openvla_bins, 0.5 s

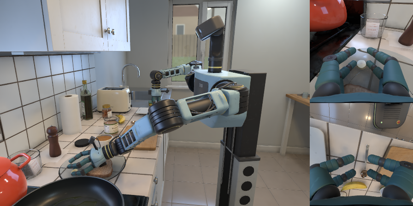R 8 29 1371, 0 97 25, 10 25 -96, 24, tips 19 -20 109, 19 20 109, -19 20 109, -19 -20 109. L -332 261 804, -92 38 -13, -24 -24 94, 23, tips 19 20 131, 19 -20 131, -19 -19 131, -19 20 131. Base. Camera 489, 0 -97 -25

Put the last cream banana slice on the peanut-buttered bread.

128 128 128 128 128 128 54 128 128 128 128 128 128 128 128 128 128 128 128 128 111 124 128 128 128 48 128 127 128 128 129 129 128 128 128 128 128 128 128 128 128
